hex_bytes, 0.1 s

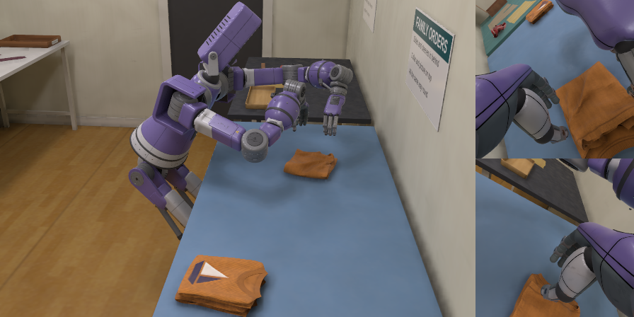R 238 762 1967, 2 100 7, 36 -7 93, 40, tips 15 19 124, 21 74 126, 4 75 125, -13 75 122. L 364 761 1919, 2 100 6, 36 -7 93, 40, tips 15 -19 124, 21 -74 125, 4 -75 125, -13 -76 122. Base. Camera 1720, 0 42 91, 100 0 0

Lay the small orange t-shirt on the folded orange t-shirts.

8077F57FF8007FD81D944800800800800800800800800800800800800800800800800800800945800800800800800800800800800800800800800800800
